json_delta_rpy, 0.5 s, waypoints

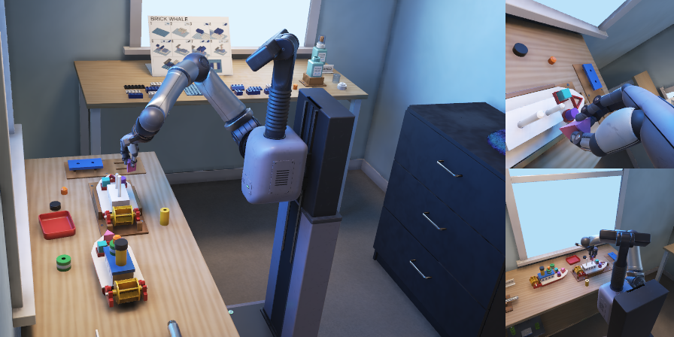R 470 -103 176, -2 0 -100, 39 -92 -1, 12, tips 12 24 104, 21 47 106, 5 51 105, -8 36 47. Base. Camera 757 1561 1063, -34 -82 -46, -94 33 11

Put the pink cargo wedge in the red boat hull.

{"arm": {"position": {"x": 29.7, "y": -115.8, "z": -23.0}, "rotation": {"roll": -0.4, "pitch": 0.1, "yaw": -20.9}, "grip": 0.00, "thumb": {"thumb_x": 0.8, "thumb_y": 7.3, "thumb_z": -1.1}, "index": {"index_x": -1.3, "index_y": -4.9, "index_z": -1.7}, "middle": {"middle_x": 0.0, "middle_y": -3.1, "middle_z": -1.1}, "ring": {"ring_x": 0.0, "ring_y": -0.7, "ring_z": 0.6}}, "base": {"forward": 0.1, "left": 0.2, "turn_left": 0.0}}
